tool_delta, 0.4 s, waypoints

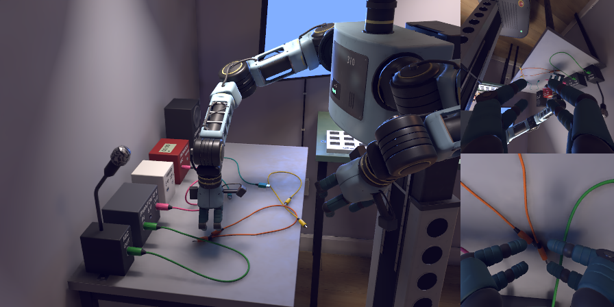R -60 684 1048, 0 100 0, -4 0 -100, 24, tips 18 -20 109, 19 20 109, -19 21 109, -19 -21 109. L 188 423 734, -22 74 63, -94 0 -33, 31, tips 19 24 131, 19 -23 131, -19 -23 131, -19 24 131. Base. Camera 717, -1 41 91, 100 2 0

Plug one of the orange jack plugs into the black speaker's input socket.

R515477500500500451501t500500500i500500500m500500500r500500500 L500500500500500500499t500500500i500499500m500499500r500501500 B500500500
